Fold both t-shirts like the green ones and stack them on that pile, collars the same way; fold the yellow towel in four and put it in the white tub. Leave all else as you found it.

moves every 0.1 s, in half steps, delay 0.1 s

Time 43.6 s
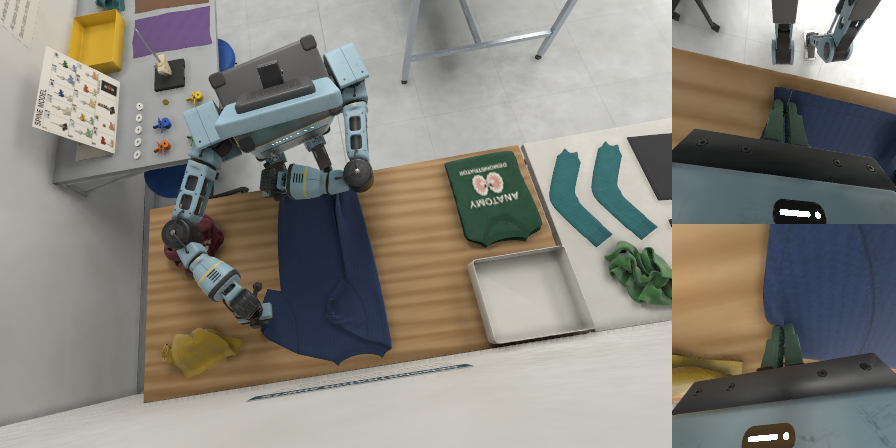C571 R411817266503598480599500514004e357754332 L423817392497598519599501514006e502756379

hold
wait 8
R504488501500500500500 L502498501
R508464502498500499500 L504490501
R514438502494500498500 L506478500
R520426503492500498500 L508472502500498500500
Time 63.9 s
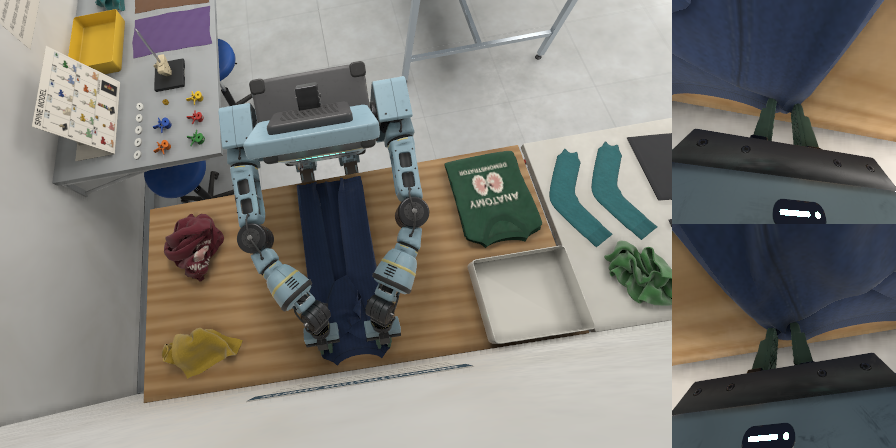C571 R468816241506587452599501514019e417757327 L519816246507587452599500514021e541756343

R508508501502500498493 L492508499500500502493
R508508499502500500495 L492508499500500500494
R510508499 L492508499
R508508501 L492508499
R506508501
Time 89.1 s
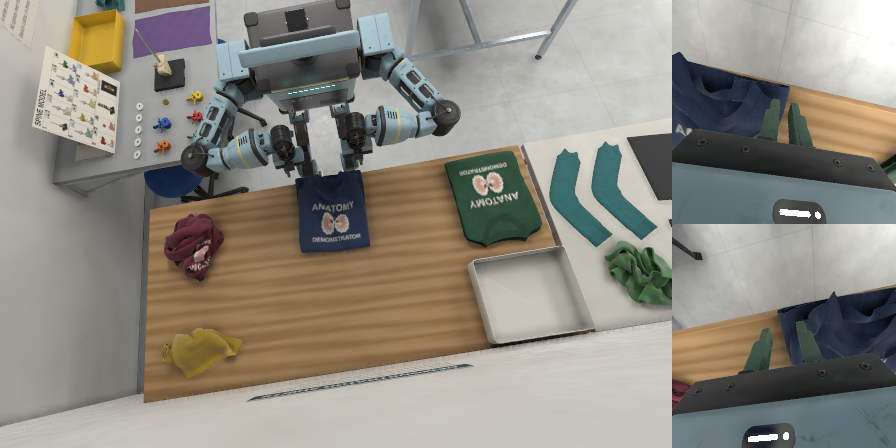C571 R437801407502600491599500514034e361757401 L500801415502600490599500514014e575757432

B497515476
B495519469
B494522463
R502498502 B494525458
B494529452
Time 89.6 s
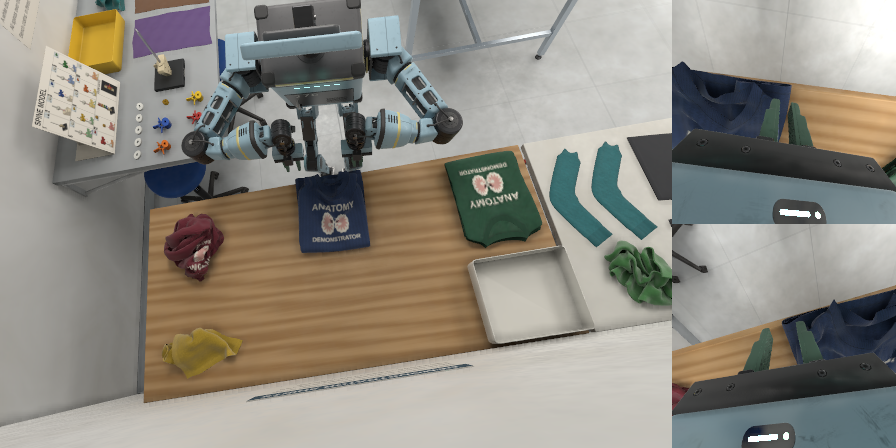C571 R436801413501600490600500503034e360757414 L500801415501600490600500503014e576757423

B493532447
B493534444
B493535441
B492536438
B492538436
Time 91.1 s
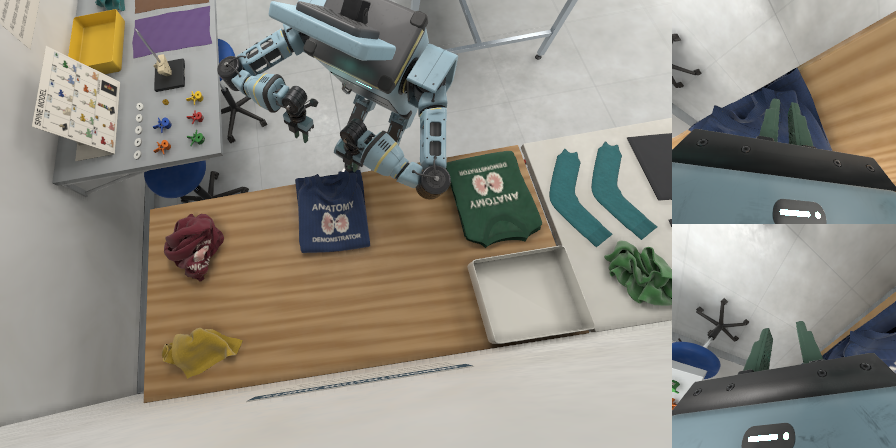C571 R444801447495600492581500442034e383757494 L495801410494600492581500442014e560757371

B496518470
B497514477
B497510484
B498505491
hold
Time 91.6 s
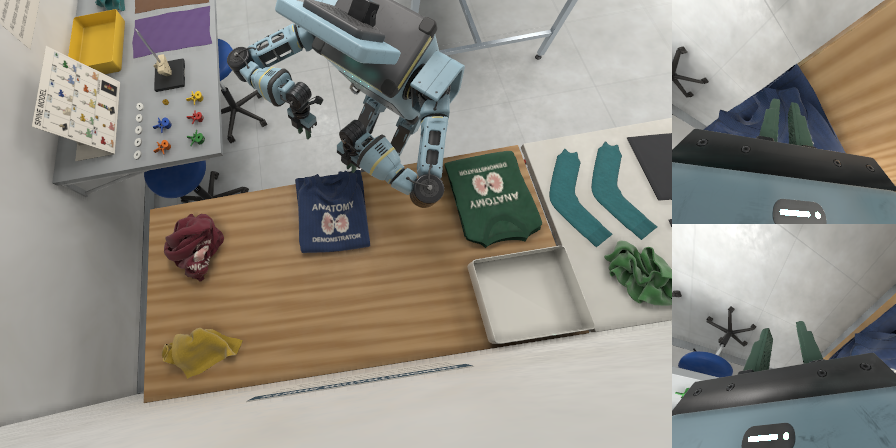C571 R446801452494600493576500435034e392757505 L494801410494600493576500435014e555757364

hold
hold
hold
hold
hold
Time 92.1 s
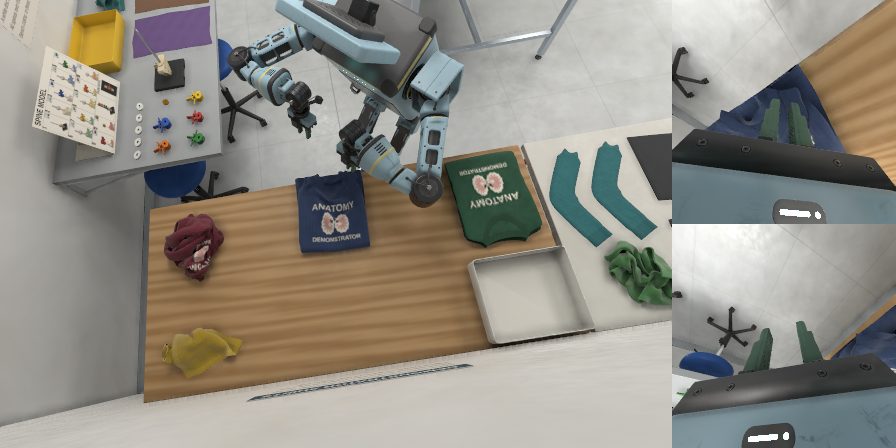C571 R446801452494600493576500434034e392757506 L494801410494600493575500434014e555757364

hold
R505498496500498500510 L495498488500508500530
R512498492499494498500 L490496474503518500500
R518496487499490498500 L486496459506526500500
R524496485499488498500 L482496452506532500500
R524494482497488500500 L479494452504534502500
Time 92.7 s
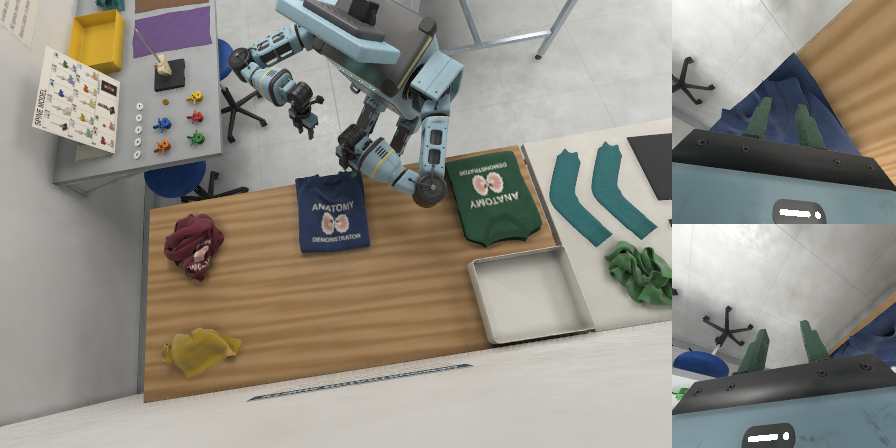C571 R448800450495600492578499438044e393757504 L492801405493600495567501426042e558757363

R524496482497488500500 L480494453506536500500
R524496482499488498500 L479494455504536499500
R525498480497488497500 L479496458504536499500
R525498480497486497500 L477496462504536502500
R525498480499486498500 L477498467504534502500
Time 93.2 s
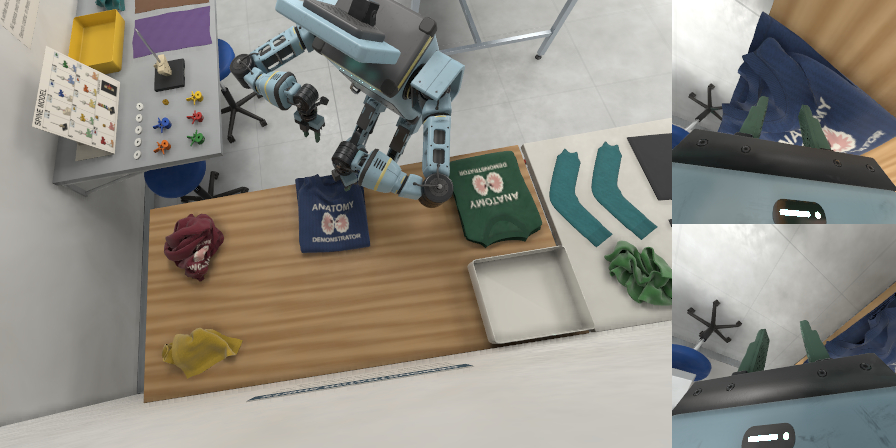C571 R455799445497599489585497447044e396757496 L486799392493600503539505408044e561755363

R526496478497488500500 L476498470506534500500
R526498478497488500500 L476498473506536500500
R526498478499488498500 L477498477506536500500e482492500
R526498478497488497500 L478498484504536499500
R526498478496488498500 L477498489503536500500
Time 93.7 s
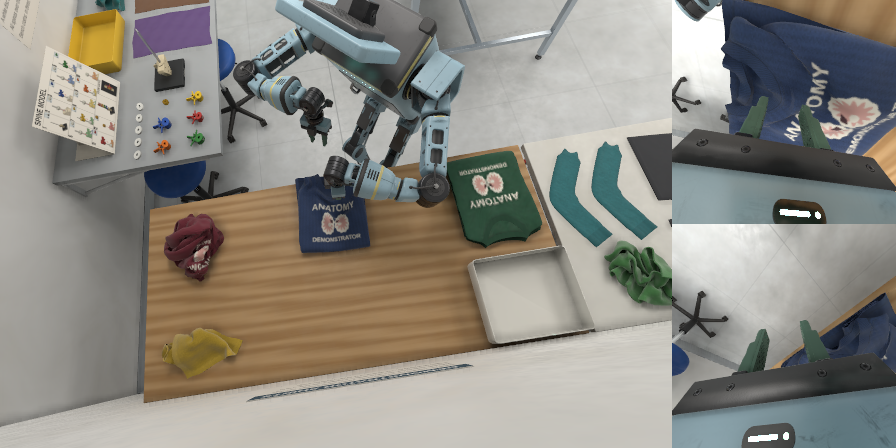C571 R462799439500599487591495458044e400757488 L480799384495599511507511401044e558754363

R526500475497486500500 L476500494504534502500
R526500475497486500500 L475500498504534505500
R527500476497486500500 L473500503505534506500
R529502475498486501500e519492470 L470500505504534507500
R529502472497486503500 L470502505502534509500
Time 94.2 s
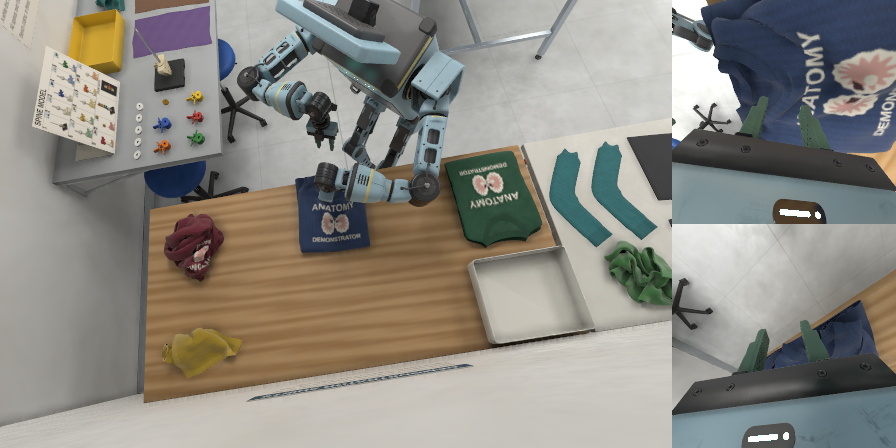C571 R469798433502599485595493470044e404758481 L473798383497599516474515405044e551754364

R529502472497486503500 L468502506502534509500
R529502472498486501500 L466502506505534509500
R530502471498486501500 L464502508505534509500
R530504471497484503500 L464504508504534510500
R529504469497484503500 L464504508504534510500
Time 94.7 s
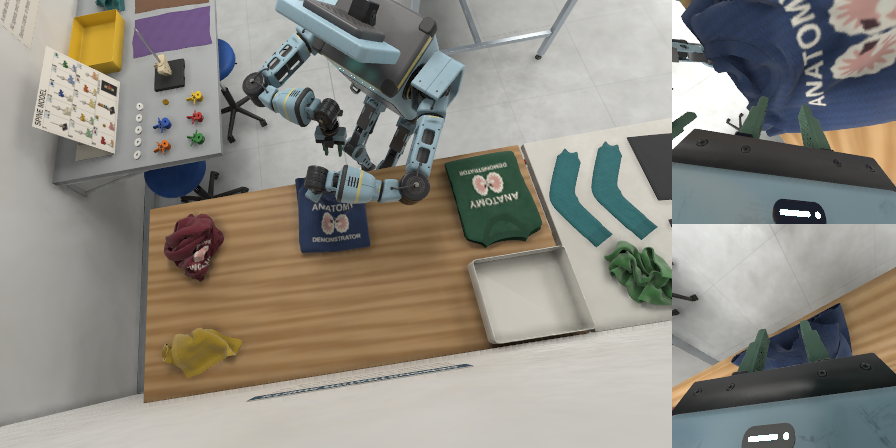C571 R477799425503599483598494483044e411756473 L464799385495598522444515419044e543756366

R528504468497486503500 L465504509502534509500e470498511
R528504468497486503500 L468506509504534507500e470496511
R525504468497486503500 L470504508505534509500
R522506467498486501500 L474506510504534510500
R521506466498486501500 L477506510504534510500
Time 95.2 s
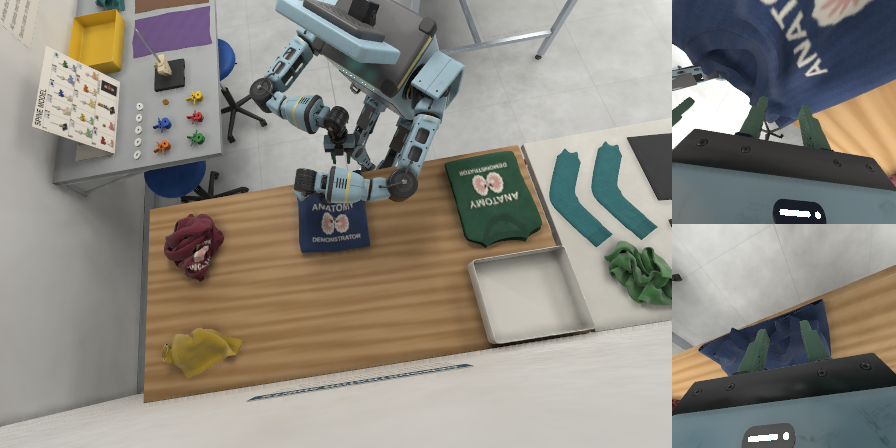C571 R485800416503598481600497497044e418756465 L455800387495596527419513442044e534756369

R519510464498486501500 L479510513504534510500
R516514464498488504500 L482514519502532511500
R514520464498488504500 L484520524502532511500
R514520464498488501500 L487522527502532511500
R509518471500490500500 L490520522504526510500
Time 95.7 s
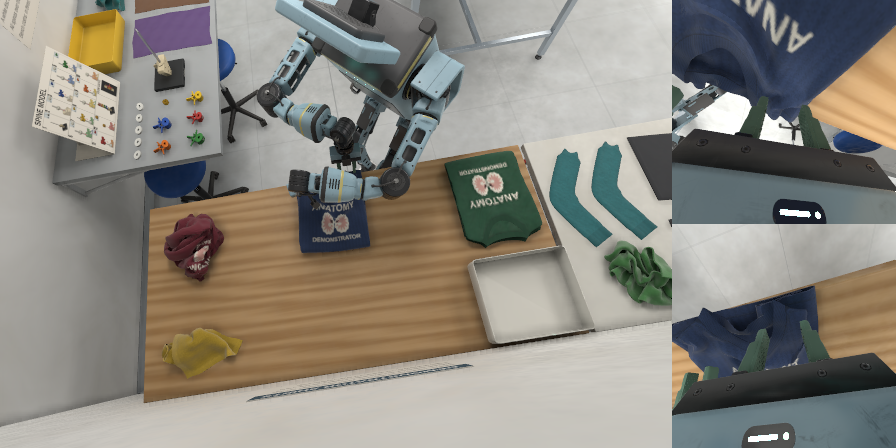C571 R490804406502598480600499510044e425756460 L450804391495595532405505471044e529759372

R506514479500494500500 L493514517502518506500
R504508489 L498506510500508503500
R502502499498498501500 L500502503
hold
R500498500500500500500
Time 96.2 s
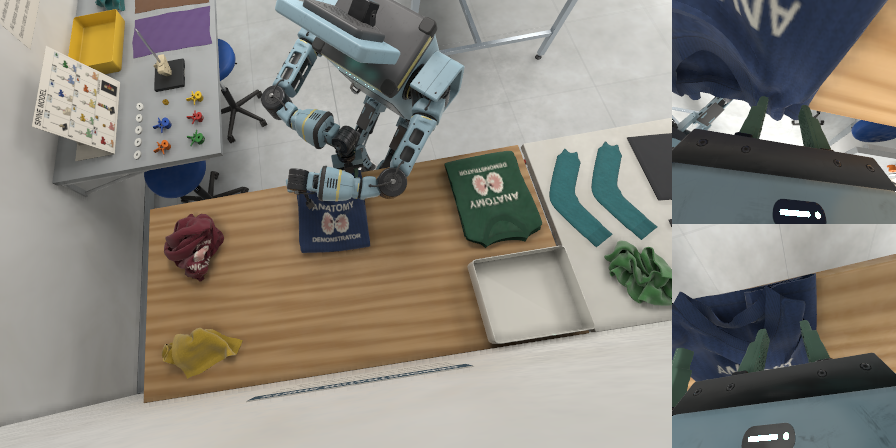C571 R491807402503598480599500515044e428757458 L448807395495594533401500485044e528761373

R499504498 L498504501
R502528496 L495528504501500502500
R503550495500502500500 L492550507
R502540496 L494540505
R500518497 L497518505
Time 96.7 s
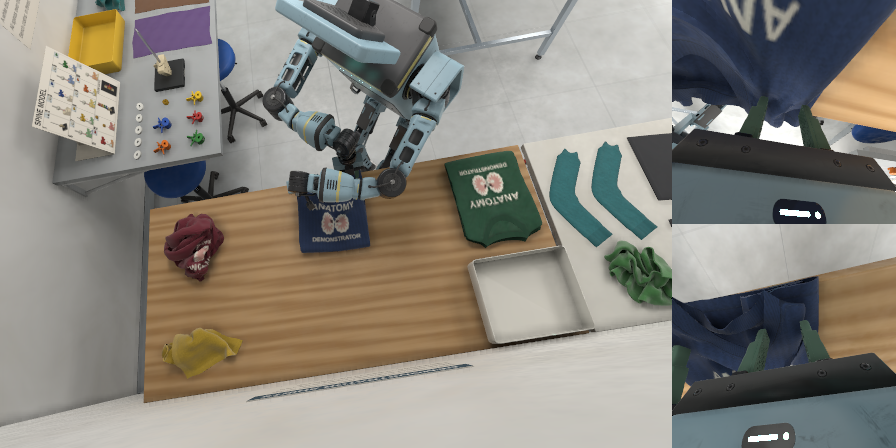C571 R492812401503598480599500515044e429761459 L447813396494594534401500485044e527764374

R500506500 L498508504
R500504500 L500508503
L500506503
R499504498 L500506503
R500506500
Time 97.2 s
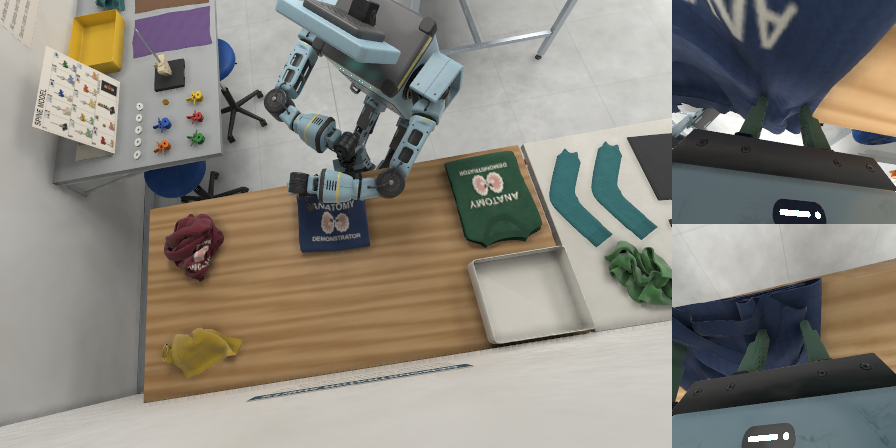C571 R492815401503598480599500515044e429762459 L447815397494594534401499485044e527765375

L500506503
L500508503
R499506498
hold
hold
L501506502502500499500
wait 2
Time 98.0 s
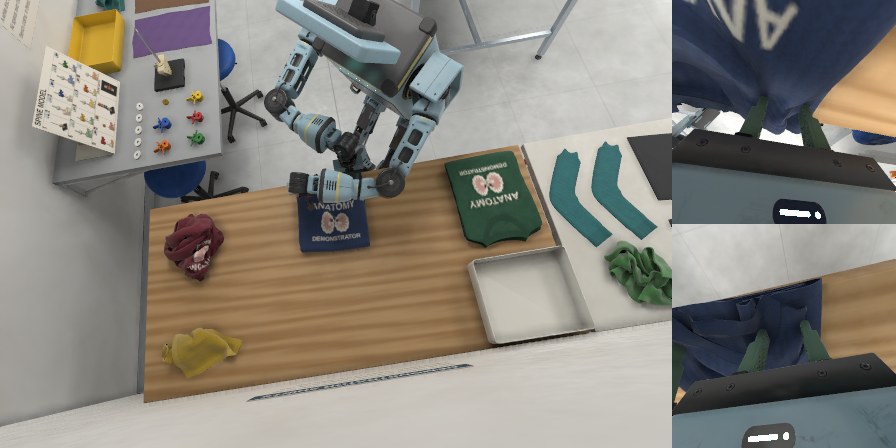C571 R492815401503598480599500515044e429762459 L447815397494594534401500485044e527766375

hold
R497506500500500500490 L501508502500500500490
R494506500500500500490 L505508503500500500490
R490506498501500502490 L510508505502500499490
R487506498501500502490 L511508504502500499490
R486506496500500500490 L513508502500500500490
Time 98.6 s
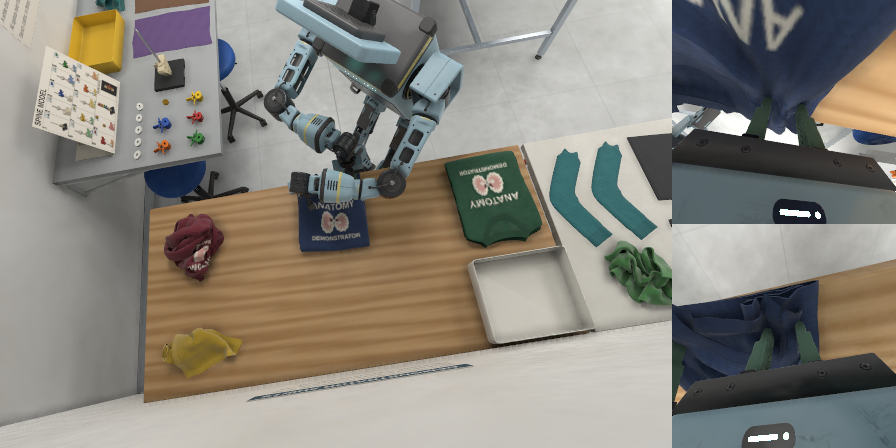C571 R491815401503598481599500515026e429762459 L448815397494594534401500484028e528766375

R486506496500500500490 L511508501500500500490
R487506498501500502490 L511508501500500497490
R486506496501500502492 L511508501500500497492
R487506498500500500494 L511508501500500500492
R490508498 L508508501500500500500
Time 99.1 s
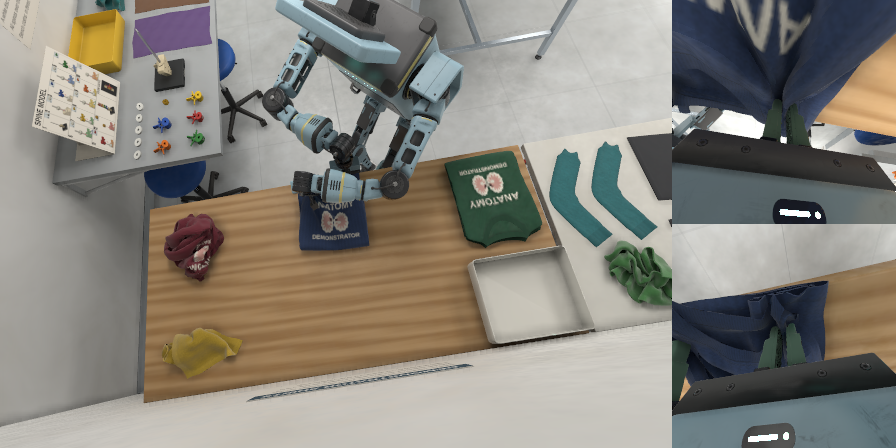C571 R488815400503598481599500515006e428762460 L451815398494594534401499485008e530766374

hold
R496506498
R496506498501502502500
L503510500
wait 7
R496498498 L503500497
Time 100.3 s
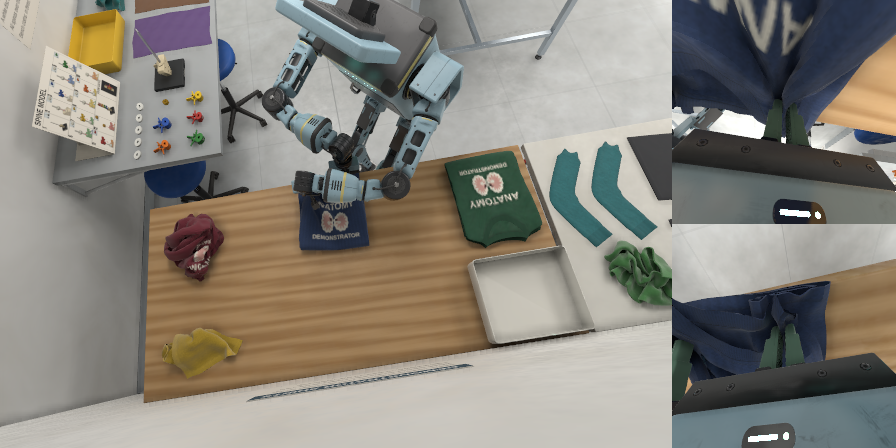C571 R488815400503598481599499515006e427762460 L451815398494594534401499485008e531767373

R496488495 L505490496500500497500
R498476491 L503478495
R501466492 L502466493
R502462493498500501490 L502462493
R503464495 L502464493500500497500
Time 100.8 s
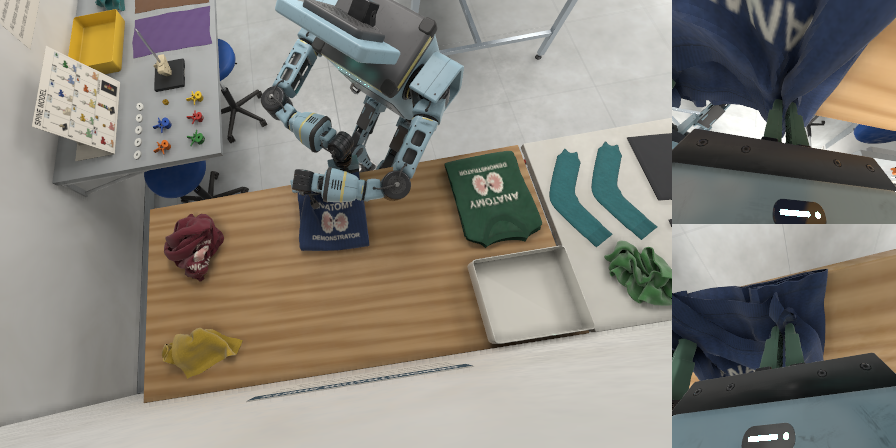C571 R487809399503598481599500515006e427759459 L452810396495594534401500485007e531765373

R502472496 L500470494
R500482497 L499480496
R500490497 L499492498
hold
L500500500
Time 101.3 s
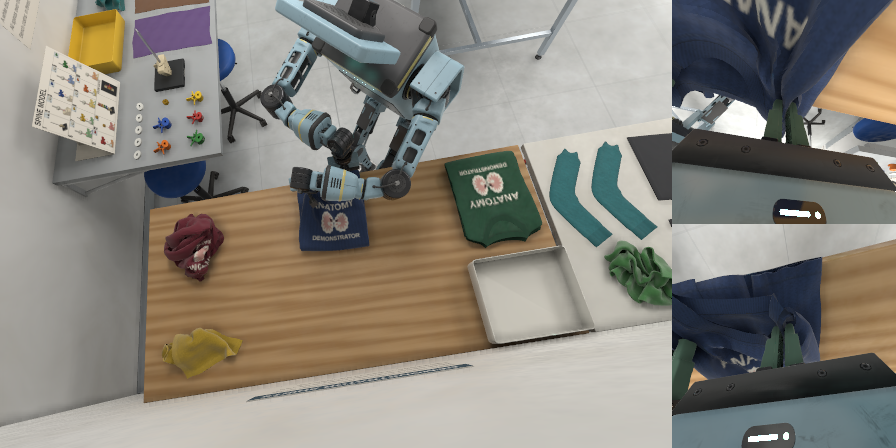C571 R487804398503598480599500515005e428756458 L452804395496594534401501485007e530761372

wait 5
R500508503 L501508502
R500518506 L501516504
R501526510 L498524507
R501530513 L497528508
R498534513500498500500 L498532510
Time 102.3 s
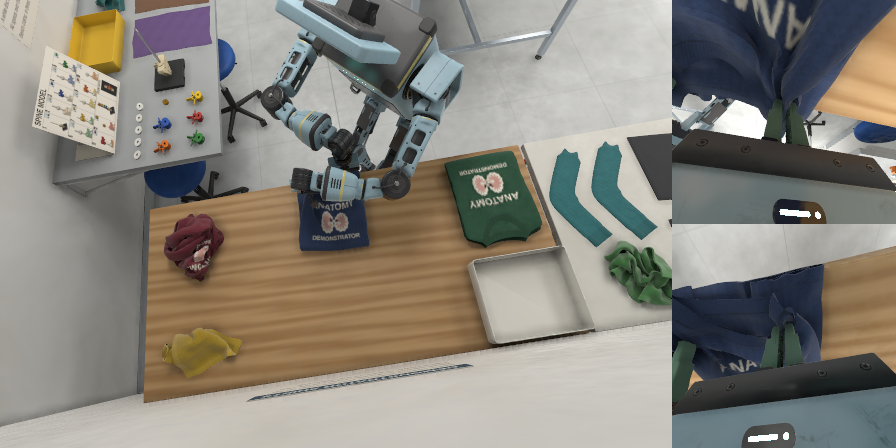C571 R488808399503598480599500515005e428758459 L451808396496594534401501485007e530763372

R498532513 L499530508500500503500
R501526510e497508505 L498524507
R501518507 L498518504
hold
hold
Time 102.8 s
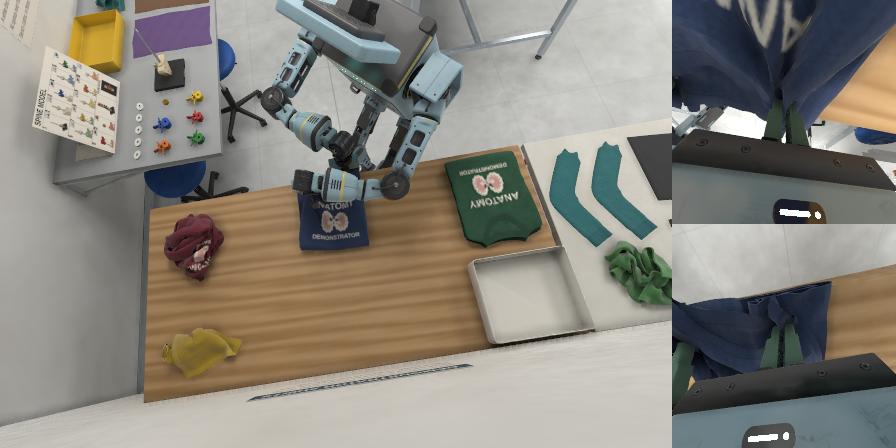C571 R487814402503598480599500516005e426761461 L451814398495594534401500485007e531766374

R500502500
hold
hold
L500502500
hold
R500504500 L501504502
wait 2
L498502501
L498504501
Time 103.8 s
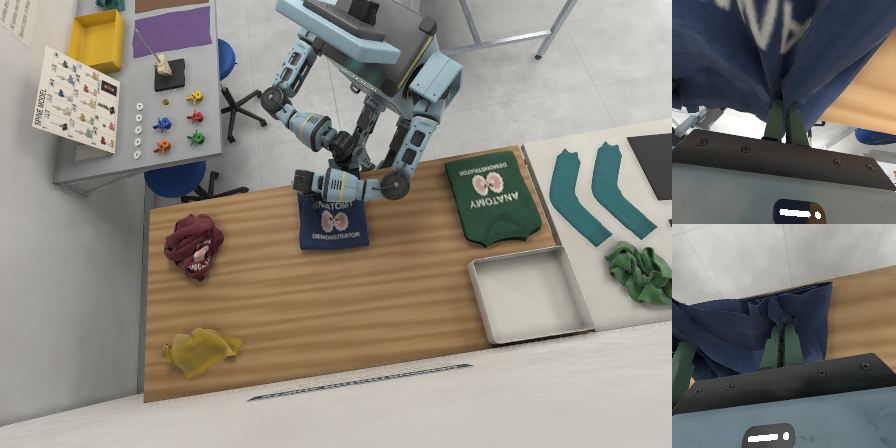C571 R487815402503598480599500516005e426762461 L451814398494594534401500485007e531767374

hold
R500504500
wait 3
R500502500502500499540 L498502501500502500540
R506502500502500499540 L496502501500502500540
R513504502500500500540 L489502499500500500540
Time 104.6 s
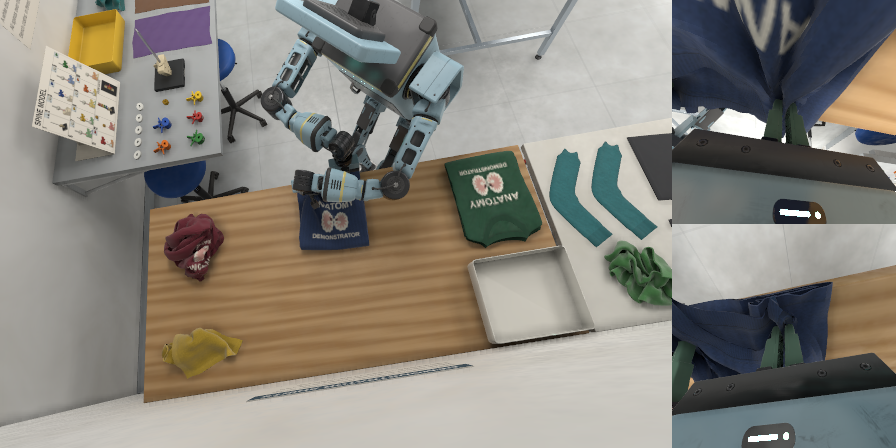C571 R487815402503598480599500516007e426762461 L451815398495594534401500485007e530767374

R517502504500500500527 L485502498500500500527
R517502501 L485502498500500500500
R517500501 L485500498
R515500502 L485500498
R510502502 L489502499
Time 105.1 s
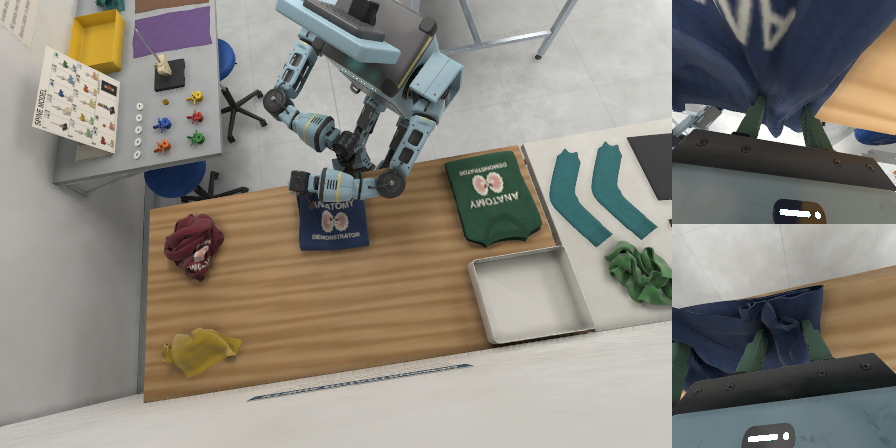C571 R491815402503598481599500515048e429762459 L447815398495594534401500485048e527766376

hold
R502502499
L500502500
hold
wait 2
R507482499500500506509 L495484497500500494509
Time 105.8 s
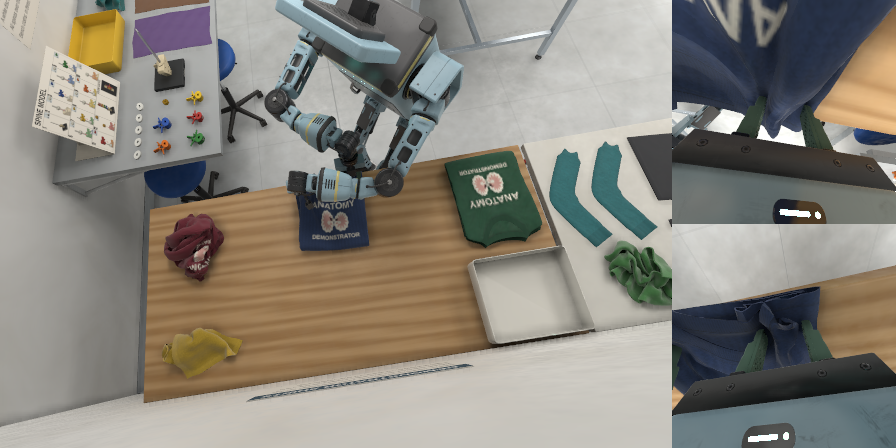C571 R493815402503598481599500515048e430763459 L446815398495594534401500485048e526766376

R516462500498500513500 L491464492502500490500
R520454498496500514500 L489454491502500487500
R517458498498500513500 L493458492502498487500
R510474499 L495474497
hold
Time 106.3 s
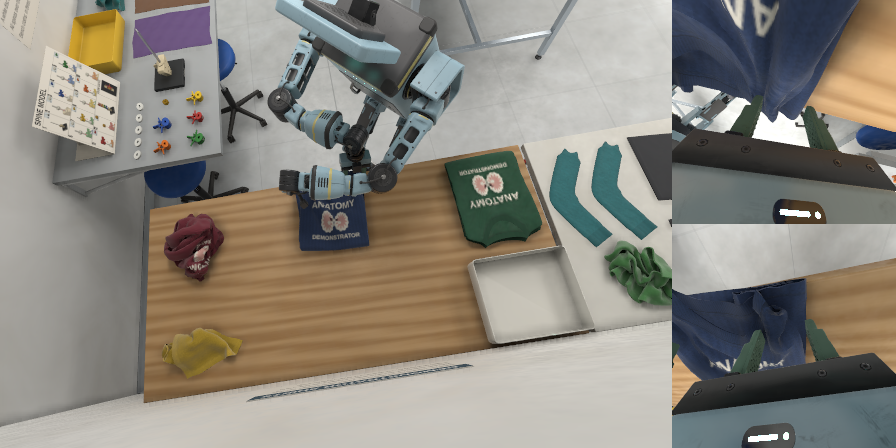C571 R496807402494598479598509515057e435757454 L444807396503594535402509485057e519761378

hold
hold
R500506500 L498506501
R507536499498502501500 L492538499500500497500
R513566497 L486566499
R510554496498500501500 L489554502500502497500
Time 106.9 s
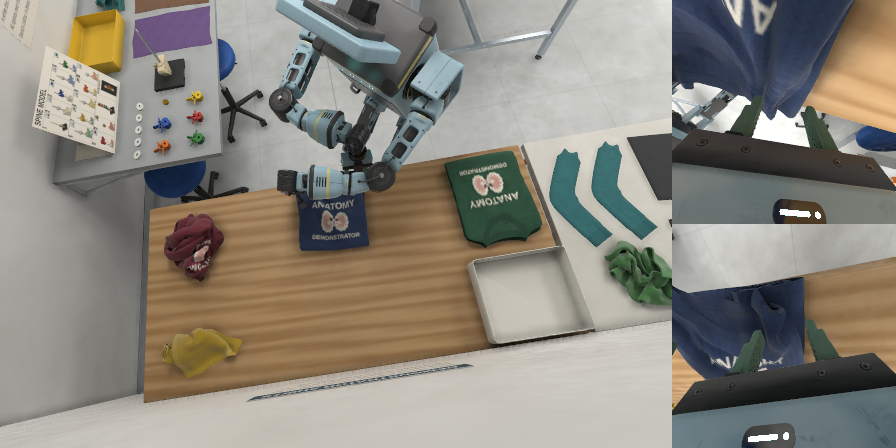C571 R497809402493597479598511515057e436758454 L443809396504593535402510484057e518761380

R503524497 L497524503
R502508499 L500510503
R502506499 L500510503
hold
R499506498
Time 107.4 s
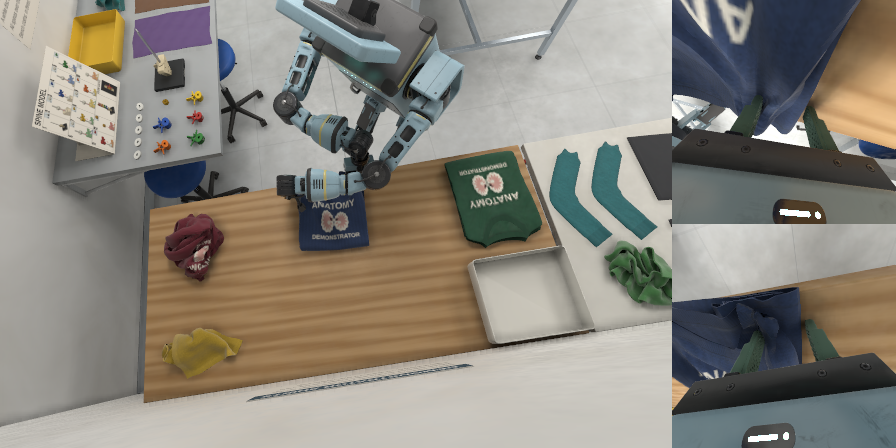C571 R499816402492597478598512515057e438761454 L442816396506593535402512485057e515764383

L501508502
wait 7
R497508497502500499460 L503508503500500500460
R492508497502500499460 L508508503500500500460
R487506498500500500460 L513508502501500502460
R489508499499500498490 L511508501500498503490
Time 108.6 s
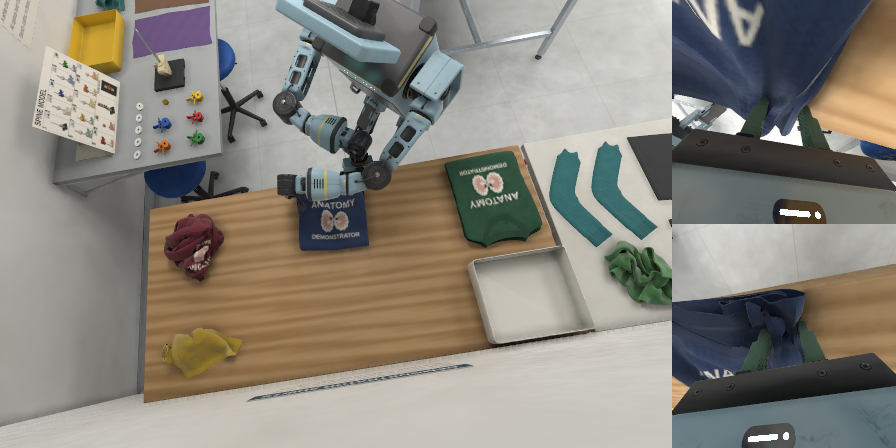C571 R497816401491597478598512514031e438761454 L443816397507593535402512486035e516764382

R490508498500500497490 L511510501500498503490
R487508498503500497491 L511510501500500500490
R485508498502500499490 L516508500500500500490
R486510499502500499495 L513510499500500500492
R487508501502500499495 L511510501500500500490
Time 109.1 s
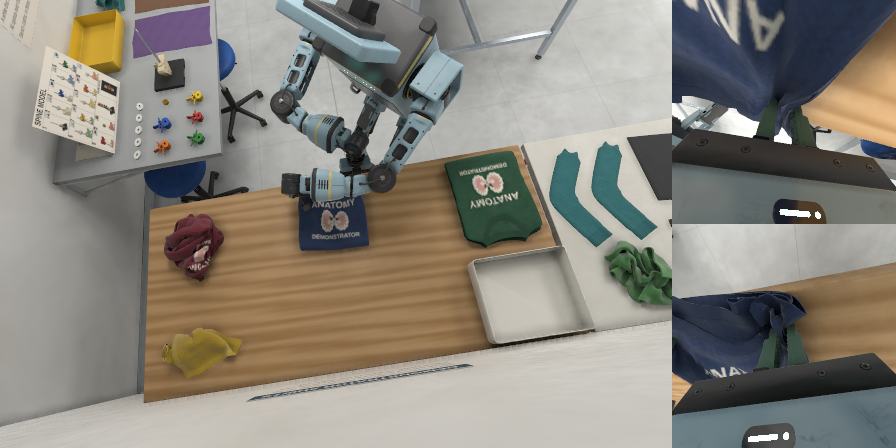C571 R495816401492597478598512515012e435761455 L446816397505593535402511485019e520765380

R489508499502500499494 L507510499500500500492
R494508500 L502510499500500500495
L502510499500500500495
L502510499500500500495
L502510499500500500495
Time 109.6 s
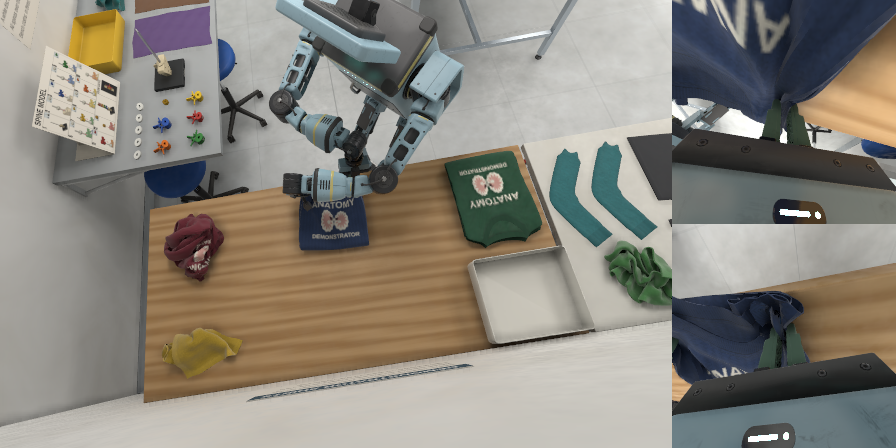C571 R494815401493597478598511515009e434761456 L447815397505593535402511485009e521766379

L502510499500500500495
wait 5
R494498500 L503500495
R496488498 L503490492499498498500
R496474495501498502500 L504476486
R499462493 L504464483502498499500
R500458494500498500500 L503458482500496500500
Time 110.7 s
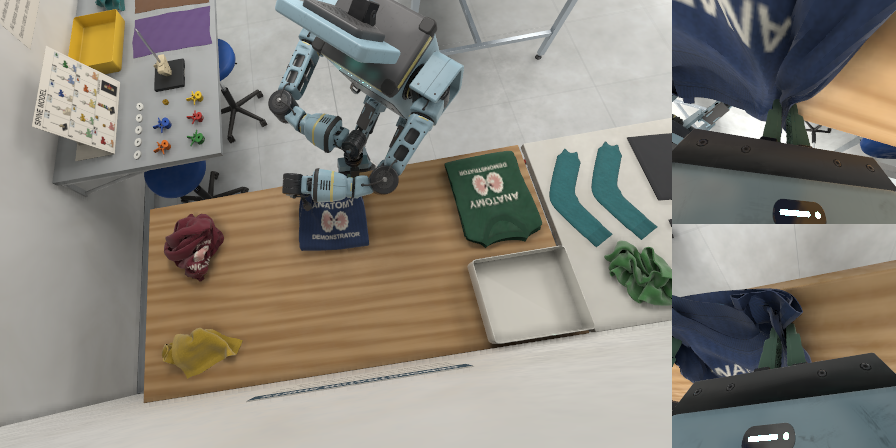C571 R493812400492597478598511515009e434760456 L448813396505594535402511485009e522764378

R502460496501498502500 L501458483500496500500
R502460496501498502500 L502460485
R502460496500496500500 L504460483
R502468496 L501468486500498500500
R500480497 L501478492
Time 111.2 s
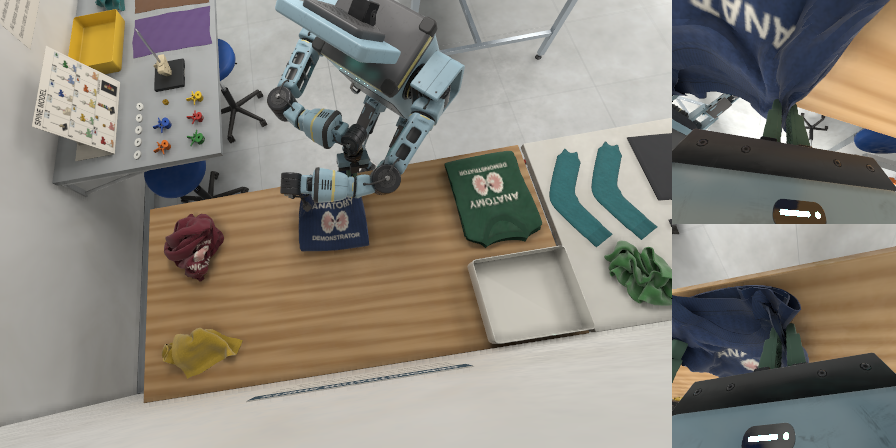C571 R493801399492597479598511517008e435754454 L448801391505593536402511483009e522759376

R500490497 L502490496
R500496500
hold
hold
hold
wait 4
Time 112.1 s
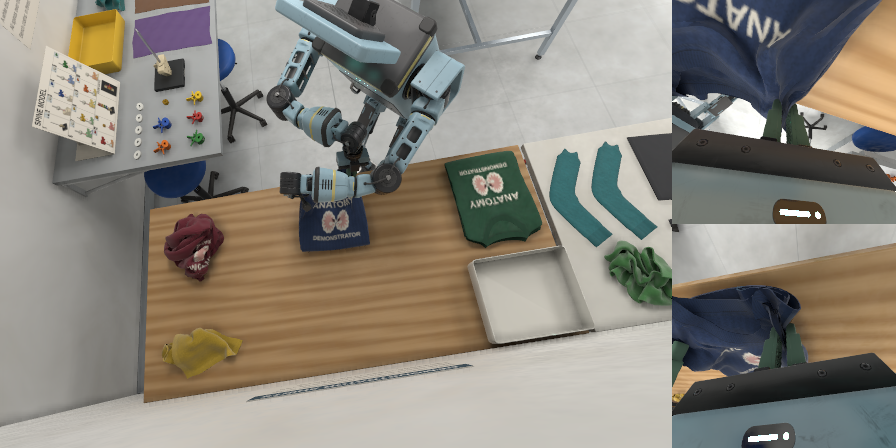C571 R493798398493597479598511518008e435753454 L449799390504593536402512482009e522758376

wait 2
R500482500500498500500 L498482494500498500500
R500460500501494502500 L496460490500494500500
R497440500501492502500e497462497 L492440485500492500500
R496430501500490500500e492454499 L491428484500492500500
R491426502500490500500 L490424485500490500500e484450500
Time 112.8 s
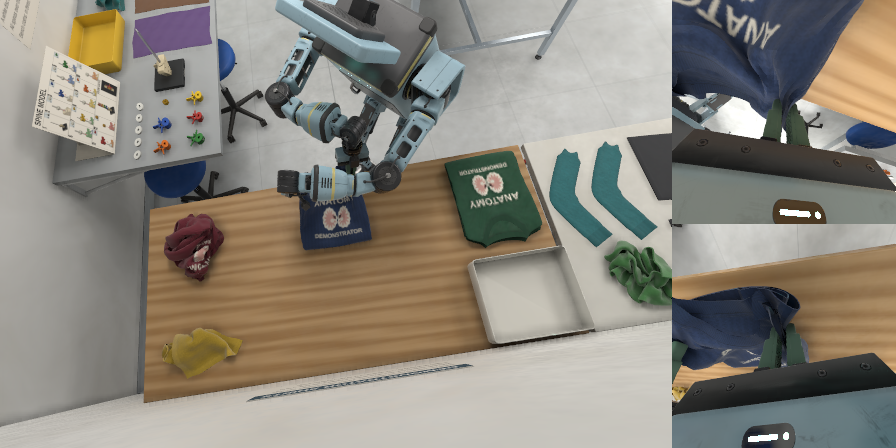C571 R493789398493597479597512522008e435748453 L448789387503593536403511478009e521754375

R490426504500490500500e493446504 L488424486499490498500e487440503
R489426502498490501500e491436508 L488426486499490498500e488434505
R487428503498490501500e489444509 L488428489500490500500
R486430505501488502500e491450511 L488428495500488500500
R484430506501486502500e492438515 L486428499502486499500e485450516
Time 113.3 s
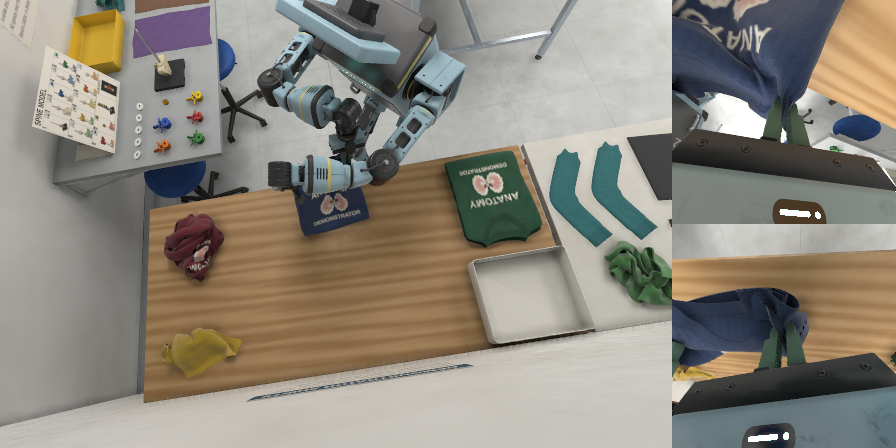C571 R490768399495597477594512531008e432733455 L444769384500593536406512469009e518739377

R481428512501484502500e487440519 L483428499502484499500e483440520
R476426521503482503500e486452520 L482424500502482499500
R471424528503482503500e480440531 L480424502499480498500
R468426533503480503500e475440538 L479426503499480498500
R465432536503480503500e473438545 L480430502502480499500
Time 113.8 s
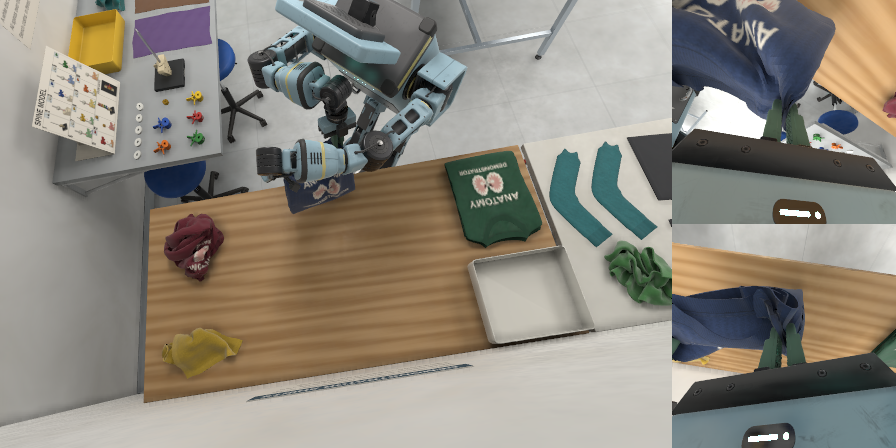C571 R483748404496597478588514546008e428718460 L440748384495593536412514454009e513724383

R464442537503480503500e470454545 L482442500502480499500
R465450536501480504500e473462542 L486452499499480498500
R467464535503480503500e475464544 L490464498500478497500
R465472533502478506500e475476538 L495472497502474499500
R462480533504474507500e472492532 L497480497502472499500
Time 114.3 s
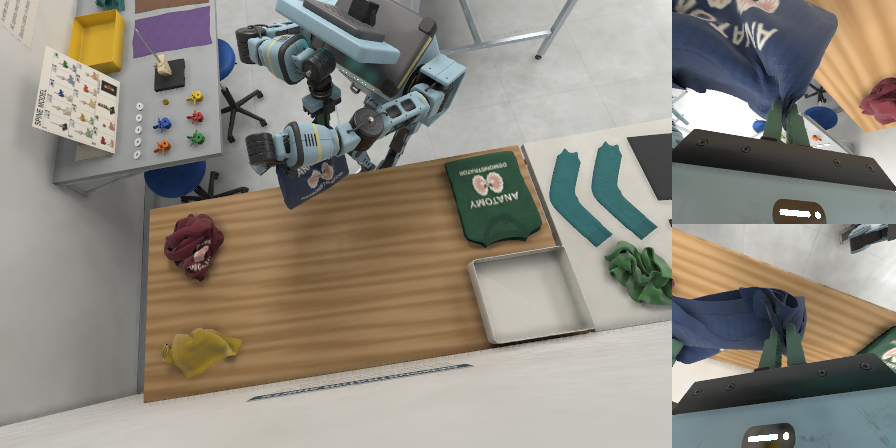C571 R474734414497598478577516562008e421705472 L436734384490593536423516438008e506713394

R461486534505472509500e471500531 L499484493503470497500
R458484534505472509500e472492538 L499486493503468497500
R458486534504472510500e475484544 L499488496503470497500
R461488532502472509500e476490540 L499488496503470497500
R463492525504472507500e478500530 L498490494503470497500
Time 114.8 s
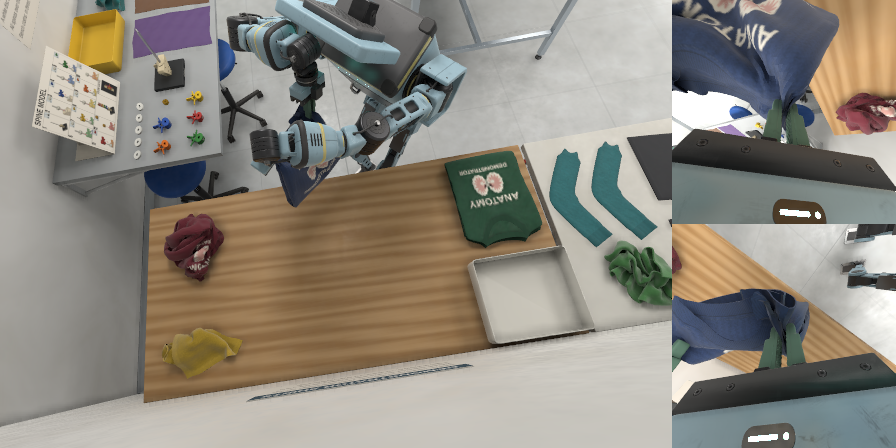C571 R463730423495598480557520580008e413702482 L435731382482592534444519419008e510712390

R468494518504472507500e483498526 L499494493502472499500
R481496509502482506500e492494518 L499496496502482499500
L502500499
hold
hold
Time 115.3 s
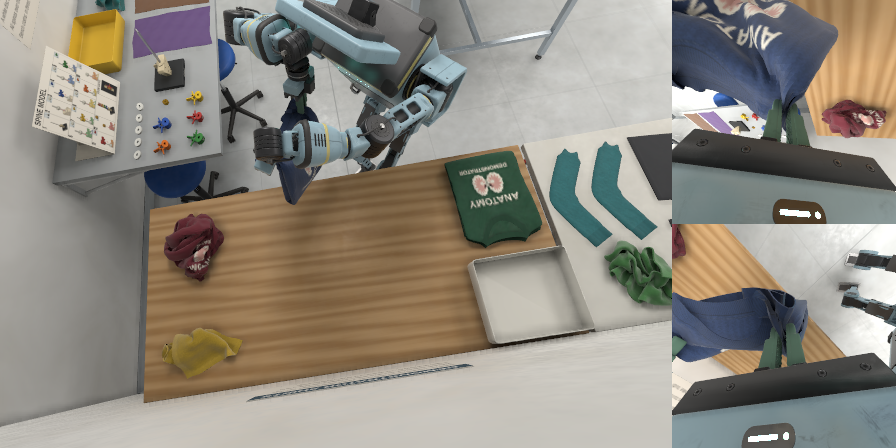C571 R457729427493598481542520588008e410701488 L435729381478592532458521412008e513712388

hold
R488498505501488502500 L505496496498488501500
R477494510503478503500 L513494494498476501500
R474494510503472503500e486500523 L522494491498470501500
R477496507503470503500e490490528 L527494492500470500500
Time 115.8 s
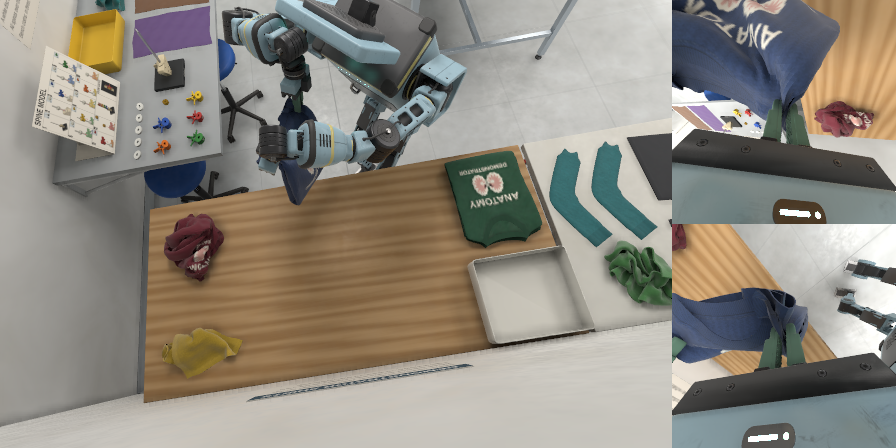C571 R454729428494598481532520592008e408702489 L437729381474592528468519407008e516713384

R477496507502470506500e490496522 L532496494501470502500
R476496506502472506500e489506512 L532498494500470500500
R476496503502472506500e489510509 L530498492500468500500
R476496503501472504500 L529496493502468499500
R474498501501470504500 L529496496502470499500
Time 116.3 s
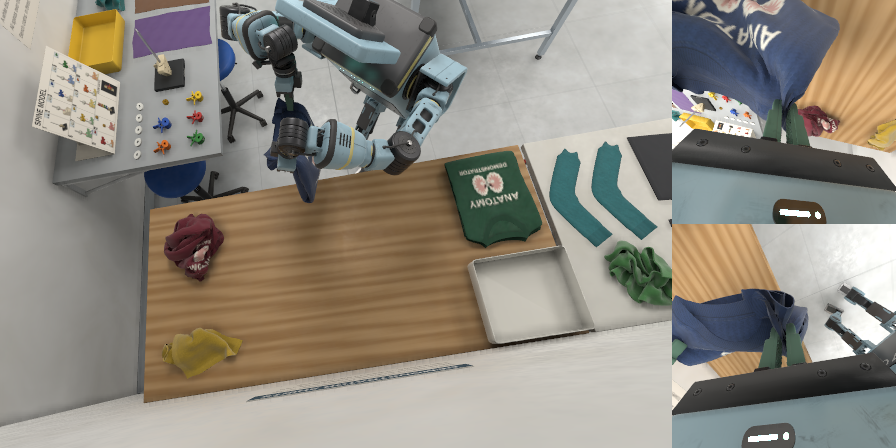C571 R448728429495598481505520598008e406702494 L445728379466592519496519402008e530714374

R473496500500470506500e492500515 L527494500500470500500
R473496497500472506500e494492521 L527496503500470500500
R475496496500472506500e496494517 L528496505500470500500
R476496494500470506500 L527496506500470500500
R475496493500470506500 L525496507500470500500
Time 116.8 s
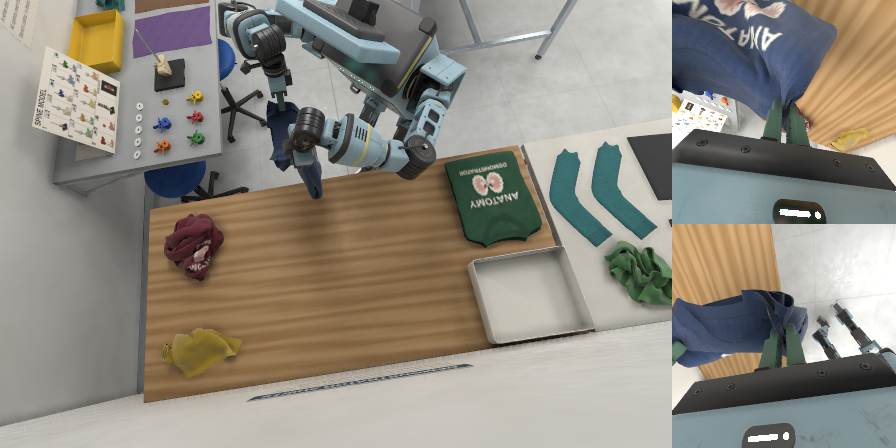C571 R441727428496598478477520595008e403703498 L453727379461592509523519405008e540714370

R475496493500472506500 L524496509502470499500e527484497
R475496493500472506500 L524496509502470499500
R476496491498470504500 L523494511500470500500
R479496489498470504500 L523498511499470498500
R480496486498472504500 L522496513500470497500
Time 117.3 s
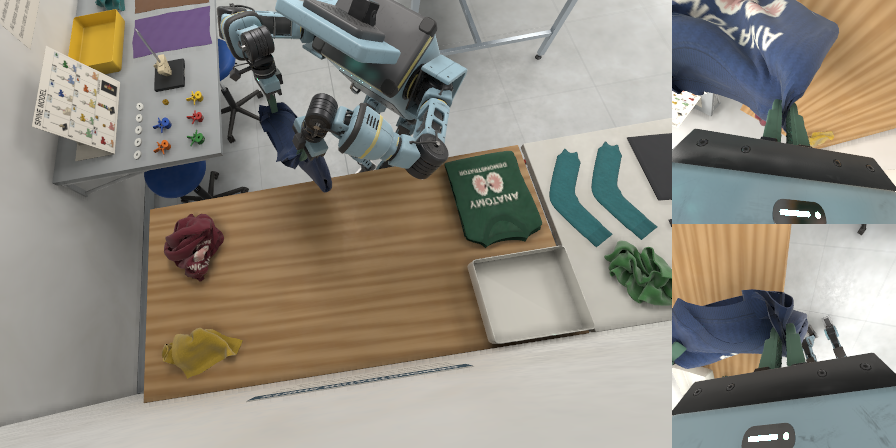C571 R434726426498597476451520585008e401706499 L459726382460592498549520415008e547711369

R478496484497472505500 L522496516502470499500
R480498483497470505500 L520496517500468500500
R483496483497472503500 L520496517500470500500
R485496486497478503500 L515498514500476500500
R489498491500484503500 L511498509500484500500
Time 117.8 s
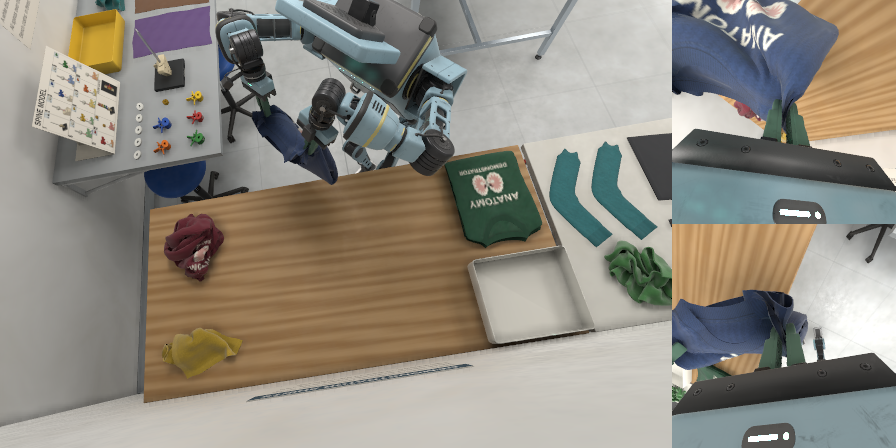C571 R428725422501596473430520569008e401709498 L465725386462592488570519431008e551708370

R495500494 L505498506502492499500
hold
R500500500498500501500
hold
hold
